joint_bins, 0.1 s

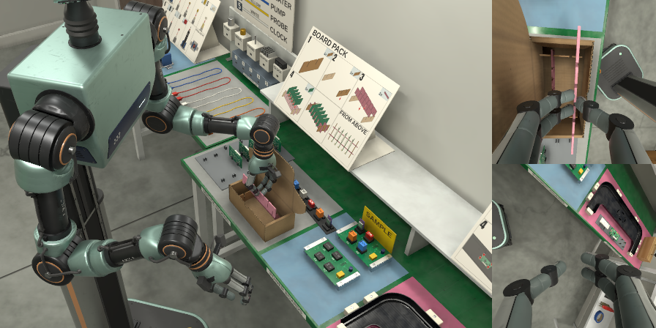R joints -10 6 131 13 -92 9, 441 -217 291, 46 15 -87, 89 -8 46, 20, tips 0 -19 145, 12 18 146, -12 18 146. L joints -7 10 104 13 -99 50, 370 273 137, -5 -4 -100, -68 -73 6, 0, tips 0 9 145, 12 -6 145, -12 -6 144. Torso joints 909. Base. Camera 656 -916 1341, -20 72 -67, 96 26 0

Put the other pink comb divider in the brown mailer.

128 129 128 129 128 129 41 128 128 128 128 128 128 128 128 128 126 131 121 131 137 127 0 128 128 128 128 128 128 128 128 128 128 128 128 128
